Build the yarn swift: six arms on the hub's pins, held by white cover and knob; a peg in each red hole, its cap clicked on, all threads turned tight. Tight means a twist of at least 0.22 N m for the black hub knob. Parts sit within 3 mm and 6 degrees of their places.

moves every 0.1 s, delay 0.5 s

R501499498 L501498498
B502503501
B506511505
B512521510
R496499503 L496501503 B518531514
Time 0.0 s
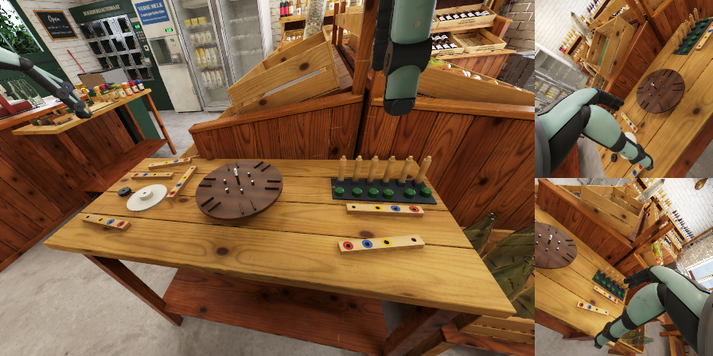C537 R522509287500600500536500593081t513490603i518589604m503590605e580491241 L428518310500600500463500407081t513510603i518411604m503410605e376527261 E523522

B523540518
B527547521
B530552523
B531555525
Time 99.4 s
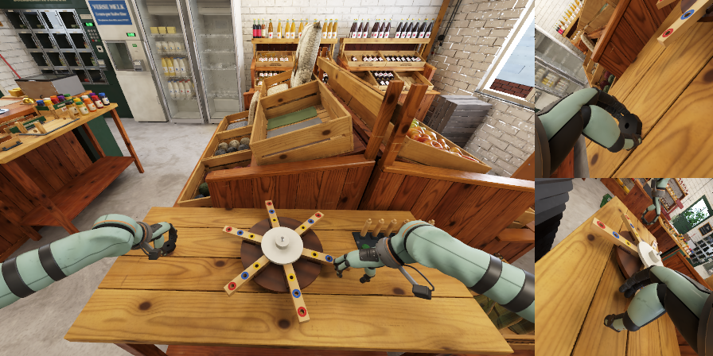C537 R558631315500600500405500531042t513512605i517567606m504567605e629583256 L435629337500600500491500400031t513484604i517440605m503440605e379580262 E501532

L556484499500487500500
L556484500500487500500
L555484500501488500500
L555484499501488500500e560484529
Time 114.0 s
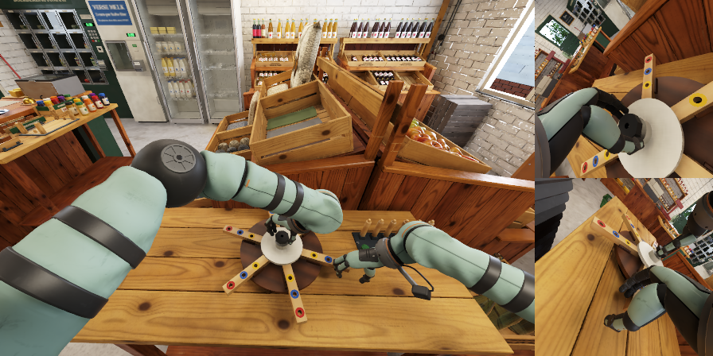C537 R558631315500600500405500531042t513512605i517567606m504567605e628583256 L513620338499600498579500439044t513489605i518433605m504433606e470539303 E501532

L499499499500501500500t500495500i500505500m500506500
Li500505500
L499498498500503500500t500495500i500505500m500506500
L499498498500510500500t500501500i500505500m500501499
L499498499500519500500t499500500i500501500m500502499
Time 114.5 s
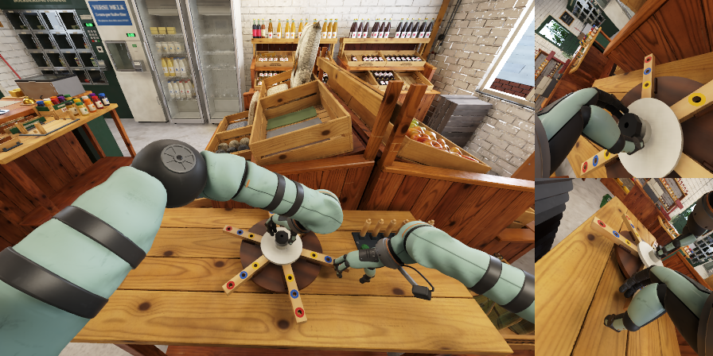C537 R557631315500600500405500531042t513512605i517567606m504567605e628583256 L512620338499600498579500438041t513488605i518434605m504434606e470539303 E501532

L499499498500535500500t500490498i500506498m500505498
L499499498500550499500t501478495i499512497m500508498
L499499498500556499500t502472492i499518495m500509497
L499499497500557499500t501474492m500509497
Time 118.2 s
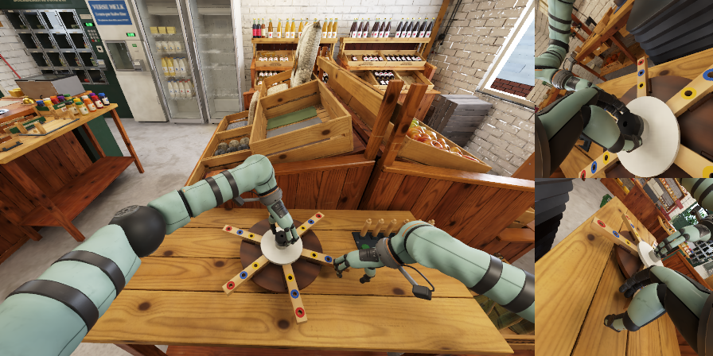C537 R558631315500600500405500531042t513512605i517567606m504567605e629583255 L512620337499600502410499543043t512488604i518433606m503433606e434575305 E501532

L501499499500442499500
L501498500500442499500
L500497501501442500500
L500498500501442501500
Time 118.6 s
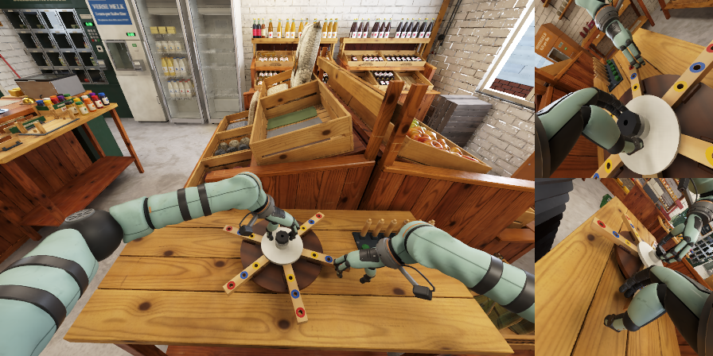C537 R558631315500600500405500531042t513512605i517567606m504567605e629583256 L512620337498600501405498468044t512489604i518433606m503433605e423572303 E501532

L500498500501442501500
L500499500501444501500e550482504
L499498500500455501500
L500498498499466501500e537461501
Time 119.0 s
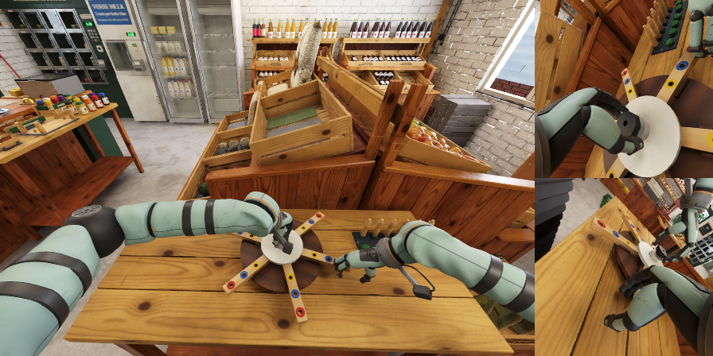C537 R558631315500600500405500531042t513512605i517567606m504567605e629583256 L513620337499600499463499407043t512489604i518433606m503433606e432572306 E501532

L499499497499473501500e544431497
L497497499500476501500e547427488
L497495502501481500500e536453485
L499495501e519481491
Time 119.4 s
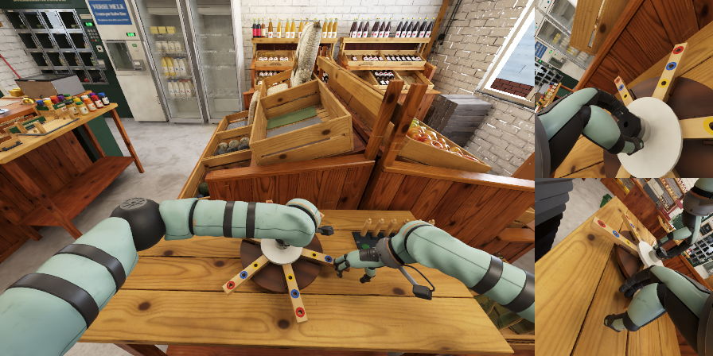C537 R558631315500600500405500531042t513512605i517567606m504567605e628583256 L513620338499600499545500410043t512489604i518433606m503433606e451566307 E501532

L499497499500498500500e506498498
Le501502500
hold
L499499499t500495500i500505500m500505500
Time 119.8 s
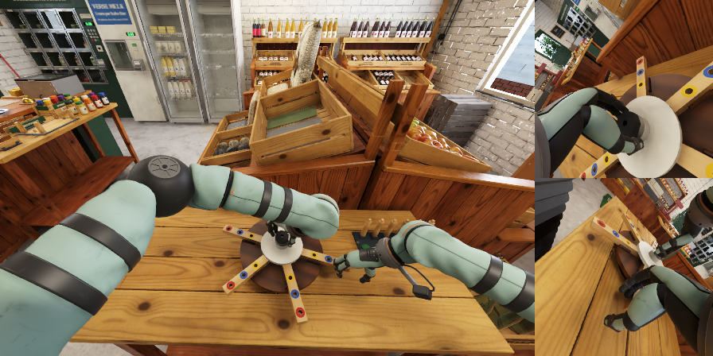C537 R558631315500600500405500531042t513512605i517567606m504567605e628583255 L512620338499600499576500435043t512489604i518433606m503433606e469540304 E501532

Lm500506500
L500498499500501500500t500495500i500505500
L499498499500502500500t500501500i500506500m500506500
L498499499500505500500i500506500m500501500
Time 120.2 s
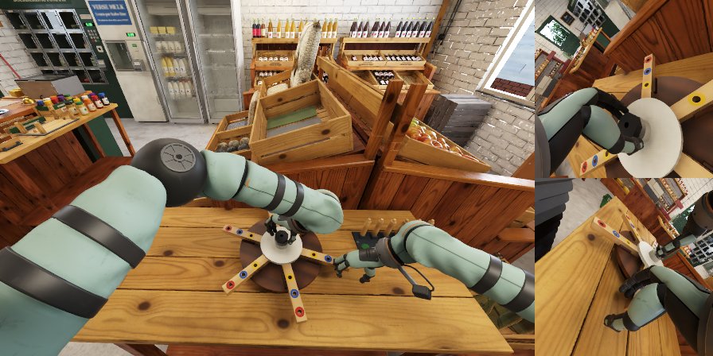C537 R557631315500600500405500531042t513512605i517567606m504567605e628583256 L512619338499600499579500439043t512489604i518433606m503433606e470539303 E501532

L499499499500512500500t501497499i500503499m500502499
L499499498500523500500t501484497i500507498m500504498
L499499498500540500500t502475494i500514495m501508497
L500498498500553499500t502473493i499518495m501509497
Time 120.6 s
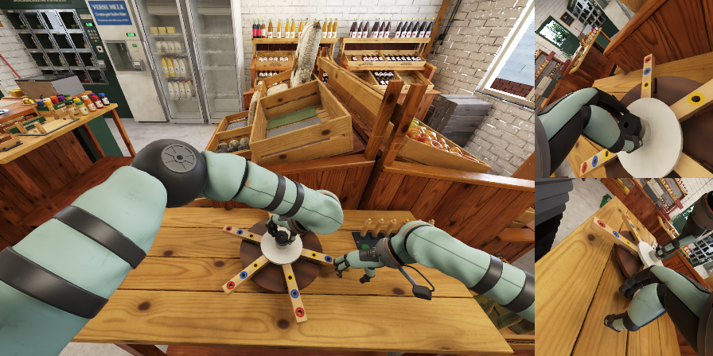C537 R557631315500600500405500531042t513512605i517567606m504567605e628583256 L513619338499600499578500438036t512486605i518438606m503438606e470539303 E501532

L499498498500557499500
L498498498500557499500i499519495m500510497
L498498498500557500500i500519494
L498499498500556500500e458508498
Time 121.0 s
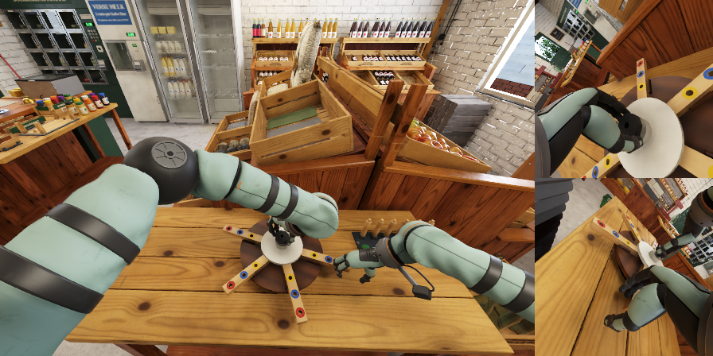C537 R557631315500600500405500531042t513512605i517567606m504567605e628583256 L512620338498600499550500414032t513484604i518440605m503440605e461538306 E501532

L498499498499552500500
L498499497499548500500e486487496
L497499498499542499500
L498499499500536499500e494508500
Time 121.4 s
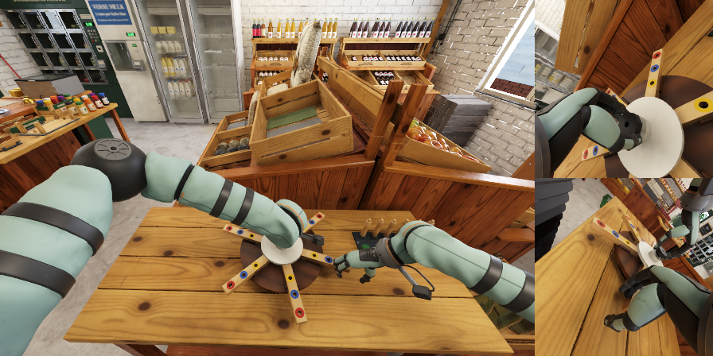C537 R558631315500600500405500531042t513512605i517567606m504567605e629583255 L513620337498600500477500403031t514484604i517440605m503441605e438543308 E501532

L498498500500533499500e484540501
L497499499499538500500t501474492m501509497e487556500
L496499499499548500500
L497499499499555499500
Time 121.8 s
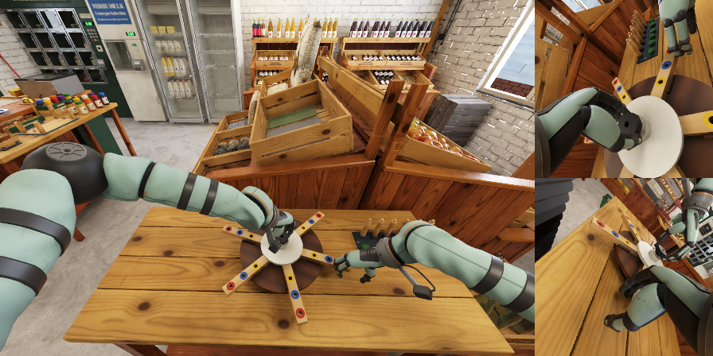C537 R558631315500600500405500531042t513512605i517567606m504567605e628583255 L512620337498600501416499446030t513483604i518440605m503441605e431539306 E501532

L498499499500558499500
L498498500500555500500e553518501
L498498500500546500500e555516498
L498499499501537500500e548511495
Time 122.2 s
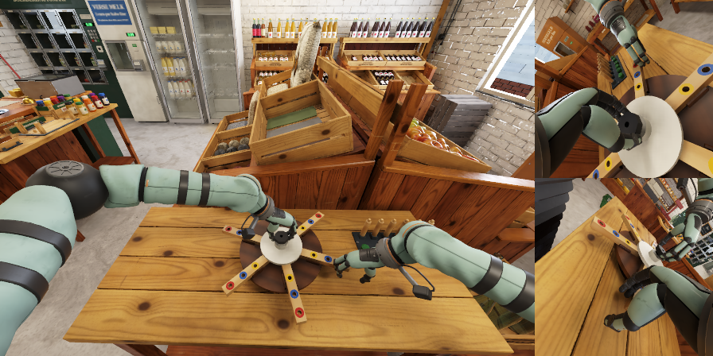C537 R558631315500600500405500531042t513512605i517567606m504567605e629583255 L512620337499600502400499499030t513483604i518440605m503441605e428558307 E501532

L498499499501528501500
L498498499501518501500
L498498499501508501500
hold
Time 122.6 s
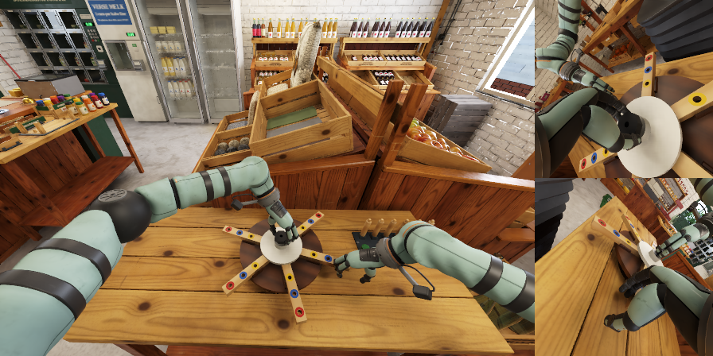C537 R558631315500600500405500531042t513512605i517567606m504567605e628583255 L512620337502600500437501578030t512483604i519440605m503440605e447568307 E501532

hold
Lt501480495i499515496m501508498
L498498499500497500500t500492499i499506499m500503499
L498499498500489500500t500501500i500499500m500499500
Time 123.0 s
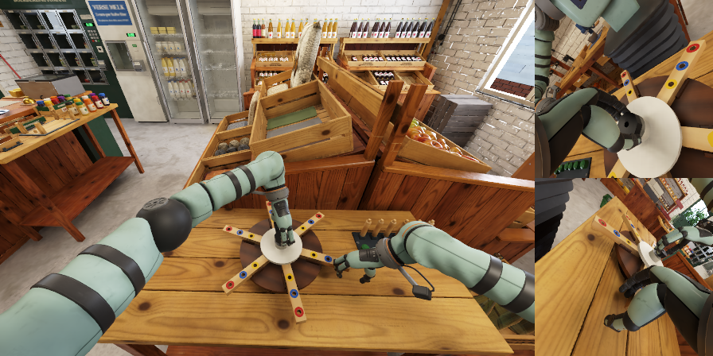C537 R557631315500600500405500531042t513512605i517567606m504567605e628583256 L512620338502600500463501593030t512483604i519440605m503440605e458568306 E501532

L498499498500480501500t500501500m500499500e475511500
L498499499501464501500t501501500i500498500m500498500
L498499499501449500500t501502500i500498500m500498500
L498498498500442499500t501505500i500495500m500496500
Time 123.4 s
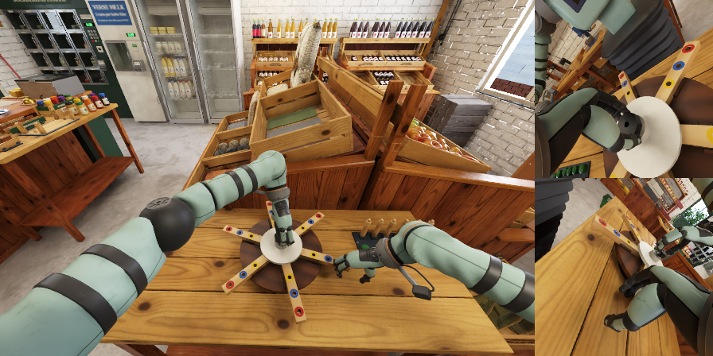C537 R557631315500600500405500531042t513512605i517567606m504567605e628583256 L512620338502600500459501591032t512484604i518440605m503440605e458568306 E501532

L499498498500441499500t501504500i499495500m500495500
L500498499500442499500i499496500m501496499
L501499499500442499500t501500500e473492496
L501498498500442499500i499500500m501500500
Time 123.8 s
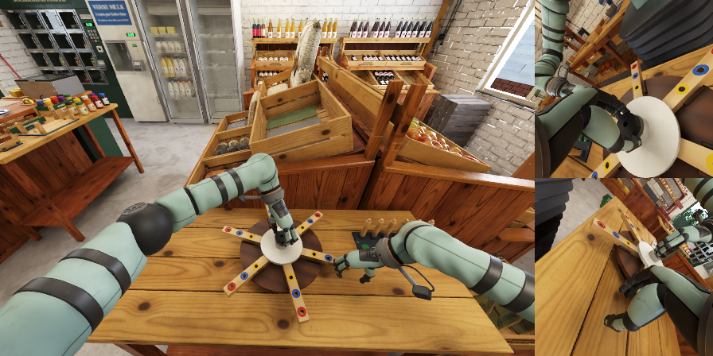C537 R557631315500600500405500531042t513512605i517567606m504567605e628583255 L512620337500600502421499562037t512485604i519436605m503436606e440574306 E501532

L501498497501443499500i500501500m500501500
L501498498501442499500e514503502
L501498499501442499500i500501500
L501498500501442500500
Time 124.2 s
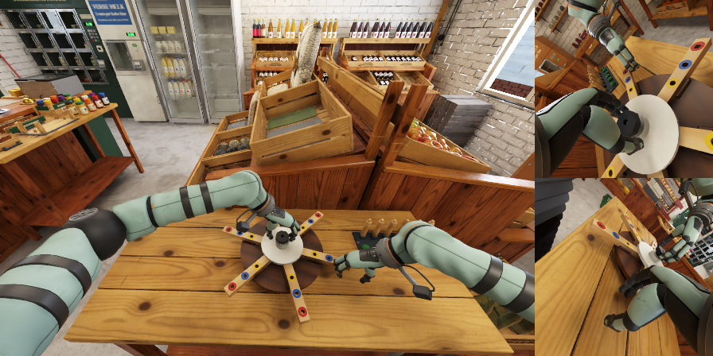C537 R558631315500600500405500531042t513512605i517567606m504567605e629583255 L512620338498600501402498478045t513489604i518431605m504431605e424572303 E501532

L500498500501442500500
L500498500501442500500e549492506
L500499499500444501500e550480505
L499498499500455501500
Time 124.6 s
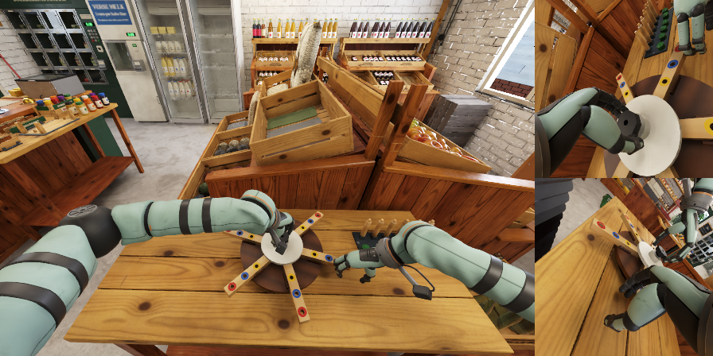C537 R558631315500600500405500531042t513512605i517567606m504567605e629583256 L513620337498600500454499411044t513489604i518432606m504432605e428572305 E501532

L500498498500467501500e535465501
L499499497499473501500e542434497
L498497499500476501500e546429489
L498495502501481500500e538452485
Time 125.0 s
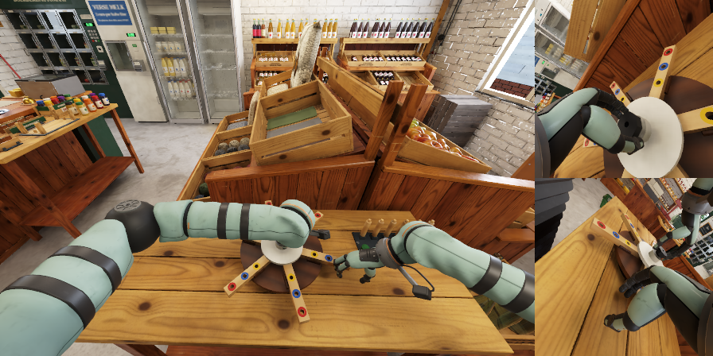C537 R558631315500600500405500531042t513512605i517567606m504567605e628583255 L513620338499600499545500410044t513489604i518433606m504432605e448568307 E501532

L499496501500490500500e521479490
hold
hold
hold
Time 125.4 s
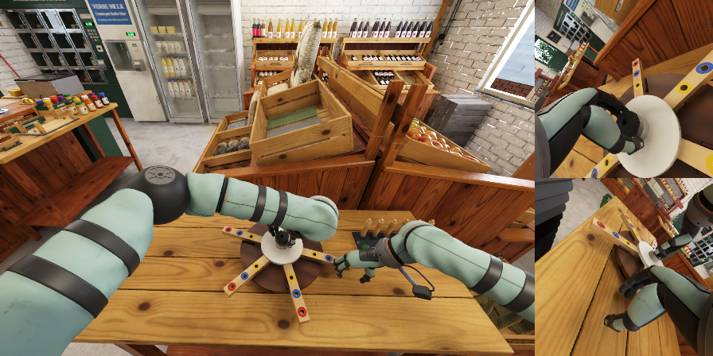C537 R558631315500600500405500531042t513512605i517567606m504567605e628583255 L513621337498600499573500432044t513489604i518433606m504432605e465545306 E501532

hold
Lt500499500i500501500m500501500
L499498498500501500500t500495500i500505500m500505500
hold
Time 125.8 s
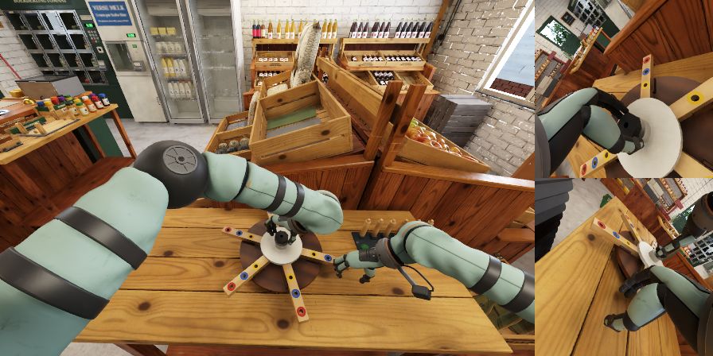C537 R557631315500600500405500531042t513512605i517567606m504567605e628583256 L512620338498600499579500439044t513489604i518433606m504432605e470539303 E501532

L499498499500503499500t500495500i500505500m500505500
L499498499500510499500t500501500i500506500m500505500
L499498499500519500500i500506500
L499499499500535500500t500495499i500503499m500501500
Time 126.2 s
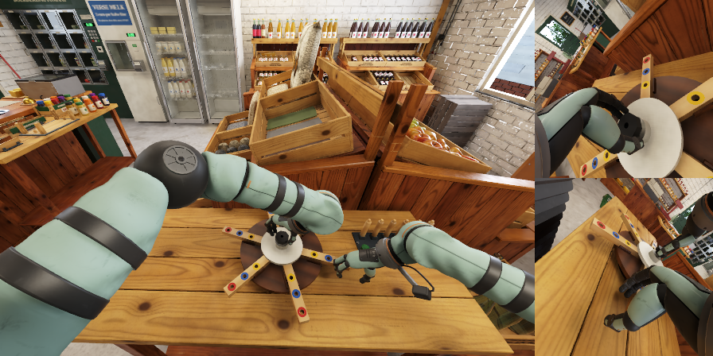C537 R557631315500600500405500531042t513512605i517567606m504567605e628583256 L512620338498600499579500438041t513488604i518434606m504434605e470539303 E501532

L499499498500550500500t500483497i500508498m500502499
L500499497500556500500t501473493i500514496m500505498
L500499498500557499500t501472492i499517495m500507497
L499499498500558499500t502473492i499519494m501510497
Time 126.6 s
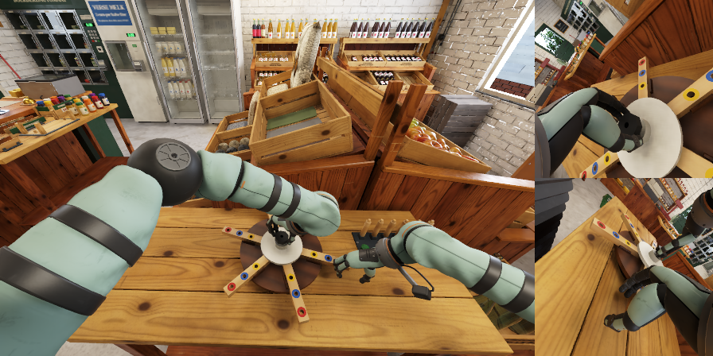C537 R557631315500600500405500531042t513512605i517567606m504567605e628583256 L512620338499600499568500427035t513487605i518439606m503439605e466539304 E501532

L499498498500557499500e454510499
L499499498499553499500
L498499497499550500500e481490496
L498499497499545500500
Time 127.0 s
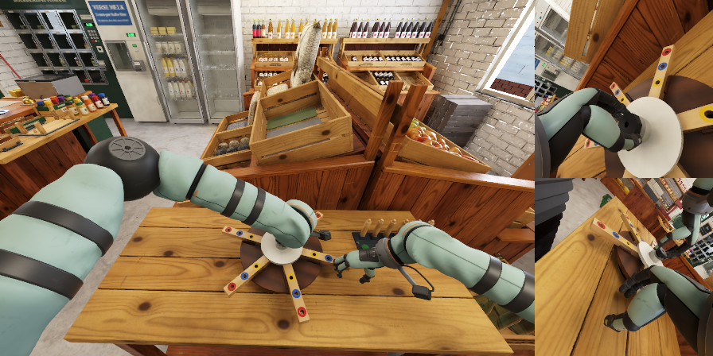C537 R558631315500600500405500531042t513512605i517567606m504567605e628583256 L513620337498600500483500401031t513483604i518439605m503439605e446542308 E501532

L499499499500537499500
L499499500500532499500e489526501
L498499500500535500500e484554501
L497499499500545500500
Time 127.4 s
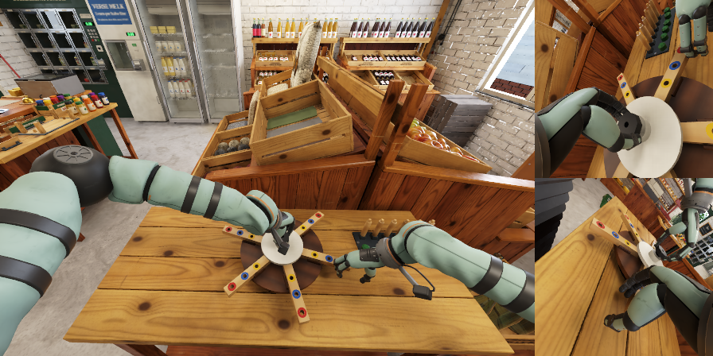C537 R558631315500600500405500531042t513512605i517567606m504567605e629583255 L513620337498600501423499436031t513483604i518440605m504439605e431542307 E501532

L497499499499554499500
L498499498499557499500
L499498498500556499500e549521501
L499498499501549500500e553518498
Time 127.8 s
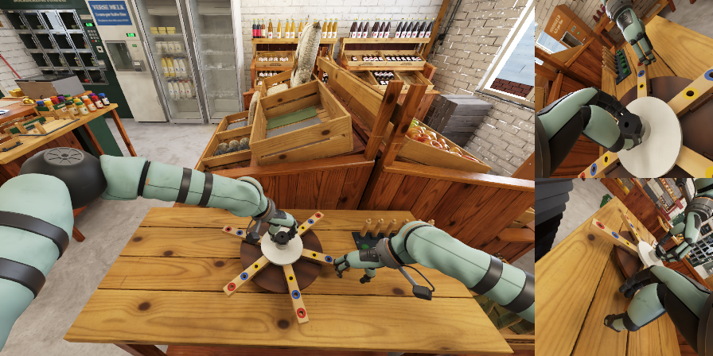C537 R558631315500600500405500531042t513512605i517567606m504567605e628583256 L513620337499600502401499485031t513483604i518440605m504440605e427551307 E501532

L498498498501540500500e549514496
L497498498501530501500
L498498498501521501500
L498498498501511501500
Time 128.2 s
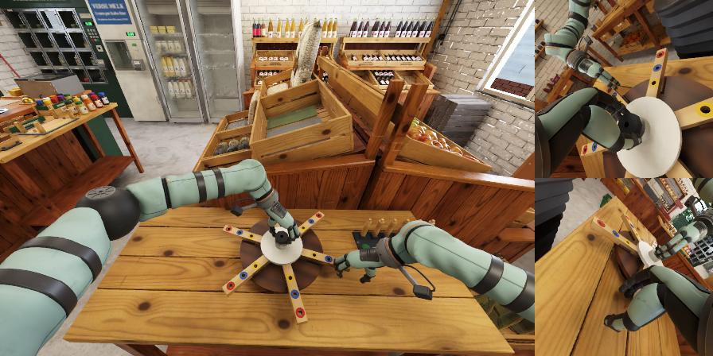C537 R558631315500600500405500531042t513512605i517567606m504567605e628583255 L512620337502600501428501569031t513483604i518440605m504440605e440566307 E501532

L498498498500504501500t502477493i500515496m500507498
Lt503474492i499517495m500508497
Lt503473491i499518495m500509497
L498498498500500500500
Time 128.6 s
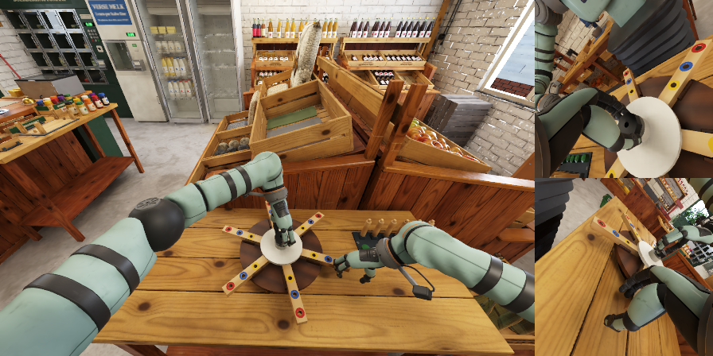C537 R557631315500600500405500531042t513512605i517567606m504567605e628583255 L512620337502600500459501591031t513483604i518440605m504440605e455569306 E501532

hold
hold
hold
L498498498501499501500t503478494i500515496m501507498
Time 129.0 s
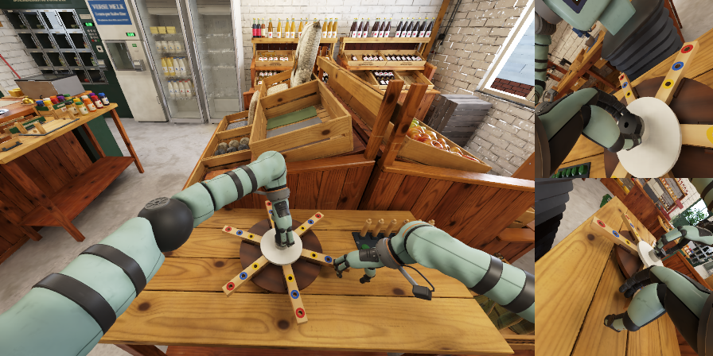C537 R557631315500600500405500531042t513512605i517567606m504567605e628583255 L512620337502600500463501593031t512483604i517440605m503440605e457568306 E501532

L498498498501496501500t501491499i500506499m500503500
L498498498501489501500t500501500i500499500m500499500
L498498498501479501500t500501500m500499500e477511501
L499499498500463500500t501501500i500498500m500498500
L499499499500449500500t501501500i500498500m500498500
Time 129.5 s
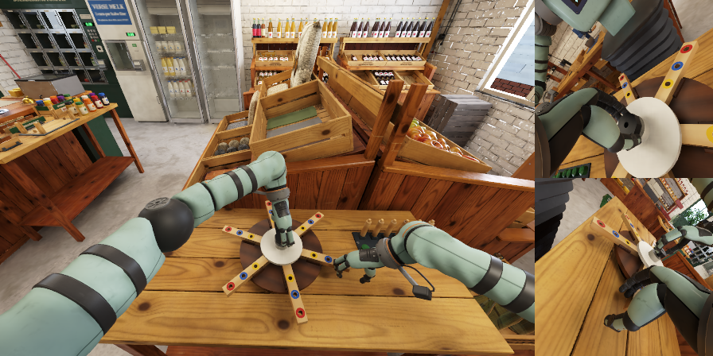C537 R557631315500600500405500531042t513512605i517567606m504567605e628583255 L512620337502600500463501593031t512483604i517440605m503440605e458568306 E501532

L499498499500443500500t502504500i500495500m500495500
L500498499501442500500i500494500m500495500
L501498499501441500500t500502500i500495500m501496500
L501498498501442499500i500498500
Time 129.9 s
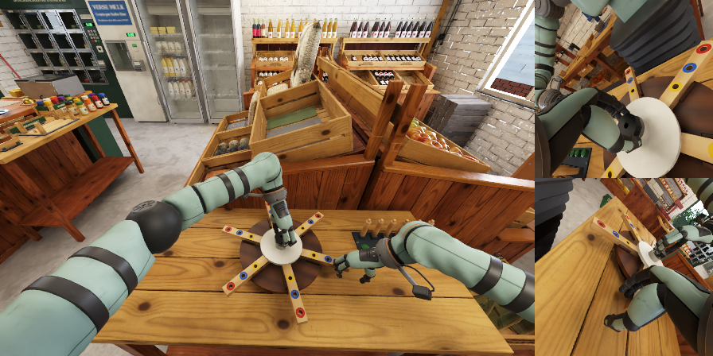C537 R557631315500600500405500531042t513512605i517567606m504567605e628583255 L512620337501600501428500569036t511486604i518438605m503438605e446573306 E501532

L501498498501443498500t500499500i500501500m501500500e486491499
L501498498500443498500
L501498499500442499500i500501500
L501498500501442500500
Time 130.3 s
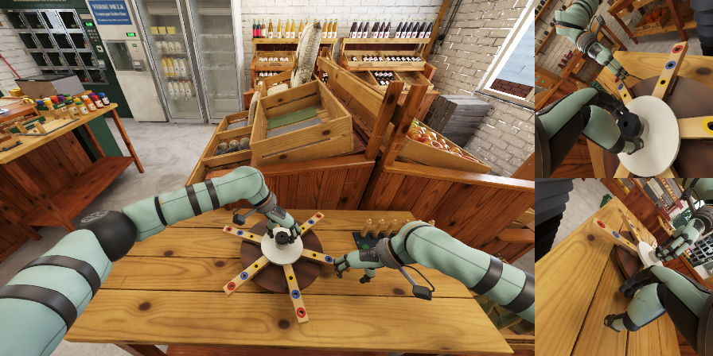C537 R558631315500600500405500531042t513512605i517567606m504567605e629583255 L512620337498600502401498489045t513489604i518432605m503433605e426573304 E501532

L500498501501442500500
L500498501501442500500
L499499500501442501500
L499498499501445501500e550481504
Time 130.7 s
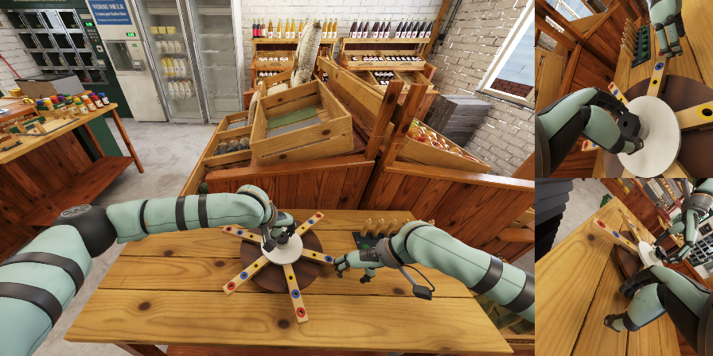C537 R558631315500600500405500531042t513512605i517567606m504567605e629583256 L513620337498600500435499424043t513489604i518433605m504433605e425571304 E501532

L499497499500455501500
L499498498499466501500e537463501
L499499497499473501500e544433496
L498497499500476501500e547430488
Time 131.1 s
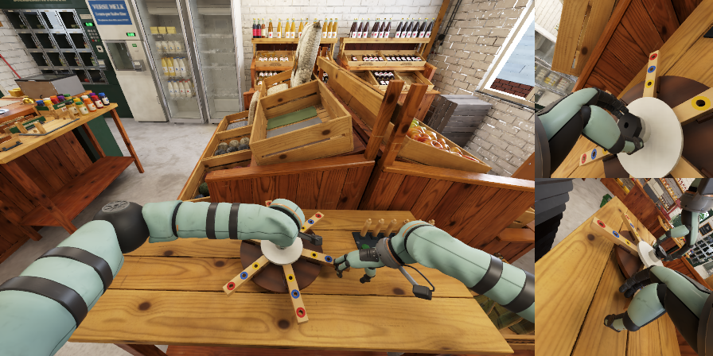C537 R558631315500600500405500531042t513512605i517567606m504567605e628583256 L513620338499600499527499404043t513489604i518433605m504433605e443570307 E501532

L498494501501481500500e537454485
L499496500e518483492
L498497500500498500500
hold
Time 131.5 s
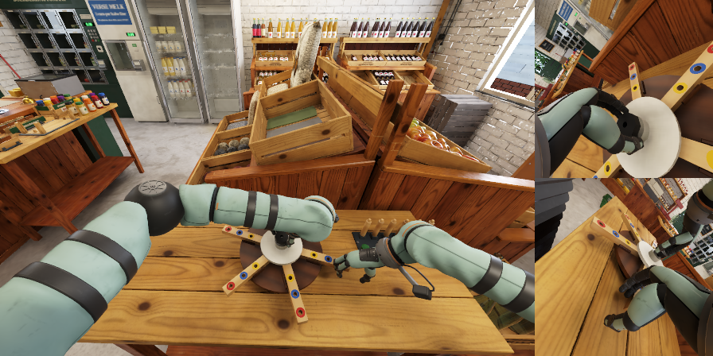C537 R558631315500600500405500531042t513512605i517567606m504567605e628583255 L513621337498600498571500429043t513488604i518433605m504433605e461551307 E501532

hold
hold
L500499498t500498500i500502500m500502500
L500499498500501500500t500495500i500505500m500505500
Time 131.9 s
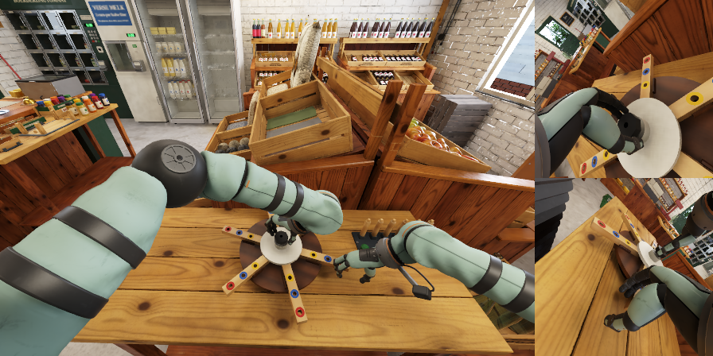C537 R557631315500600500405500531042t513512605i517567606m504567605e628583256 L512620338499600499579500439043t513488604i518433605m504433605e470539304 E501532

Li500505500
L498498499500503500500t500495500i500505500m500505500
L499498499500510500500t500496500i500506500m500505500
L499499499500519500500t500501500i500501500m500505500
